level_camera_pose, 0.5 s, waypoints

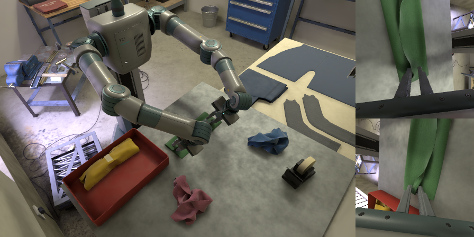R -49 855 618, -39 84 39, 59 55 -59, 20. L 122 856 777, -39 84 39, -59 -55 59, 19. Base. Camera 887, -4 73 68, 100 5 0
R488714405461584539559555441020 L530714444461584539441445559019 B500500500

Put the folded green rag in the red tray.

R493708399467588534562547437020 L536708439468589533438453563019
